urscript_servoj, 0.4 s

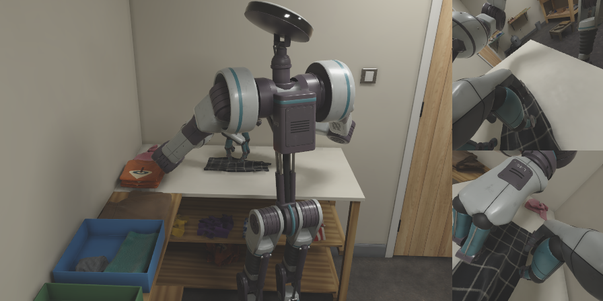R joints 49 35 -52 94 65 -61 -23, 669 -62 879, 1 0 -100, 44 90 1, 40, tips 22 28 153, 30 88 155, 6 89 155. L joints 49 25 -52 92 80 -86 -67, 556 -11 878, -1 0 -100, 44 90 0, 40, tips 21 -28 154, 30 -88 155, 6 -88 155. Torso joints 562. Base. Camera -1352 651 1815, 87 -28 -41, -30 -95 0
servoj([0.8638, 0.6031, -0.9149, 1.6322, 1.1375, -1.0589, -0.4047]) # right
rq_move(169) # right
set_thumb([0.022, 0.028, 0.153]) # right
set_index([0.030, 0.088, 0.155]) # right
set_middle([0.006, 0.089, 0.155]) # right
servoj([0.8465, 0.4403, -0.9007, 1.6126, 1.4044, -1.4982, -1.1677]) # left
rq_move(169) # left
set_thumb([0.021, -0.028, 0.154]) # left
set_index([0.030, -0.088, 0.155]) # left
set_middle([0.006, -0.088, 0.155]) # left
set_torso([0.562])
set_base([0.000, 0.000, 0.0000])

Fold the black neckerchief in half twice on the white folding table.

servoj([0.8510, 0.6040, -0.9128, 1.6279, 1.1394, -1.0421, -0.4148]) # right
set_thumb([0.021, 0.027, 0.153]) # right
set_middle([0.006, 0.088, 0.155]) # right
servoj([0.8426, 0.4369, -0.9006, 1.5959, 1.4039, -1.4910, -1.1833]) # left
set_thumb([0.021, -0.027, 0.154]) # left
set_base([0.000, 0.000, 0.0001])
